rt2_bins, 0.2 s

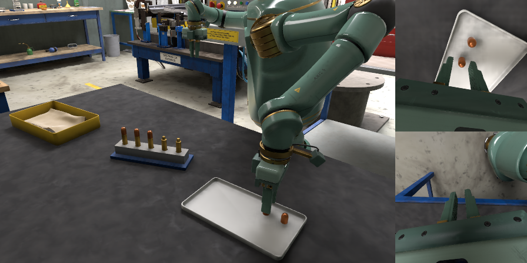R 420 -238 194, 1 0 -100, -94 35 -1, 16. L 118 623 36, 0 1 -100, 34 94 1, 32. Base. Camera 204 1190 486, 13 -89 -44, -99 -14 0

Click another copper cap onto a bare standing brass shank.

0 128 128 128 128 128 128 217 127 128 118 128 128 128 181 128 128 128
